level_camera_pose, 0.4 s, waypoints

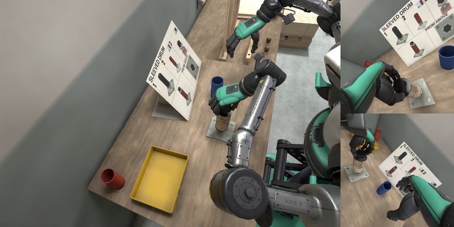R 225 528 633, 0 100 -1, -100 0 -9, 71, tips 15 4 125, 21 90 126, 4 90 125, -12 91 122, -28 93 108. L 124 592 412, 0 100 0, 98 0 -20, 41, tips 14 -17 125, 22 -72 126, 5 -74 125, -12 -67 122, -28 -69 109. Base. Camera 775, -12 82 56, 99 14 0
R556632408500600499400500491071t500500500i500500500m500500500r500500500l500500500 L531648353500600500598500480041t500500500i500500500m500500500r500500500l500500500 B500500500

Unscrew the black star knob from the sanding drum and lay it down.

Rl500501500 L527648358500600500598500479058t502508500i500490500m500489500r500487500l501486500
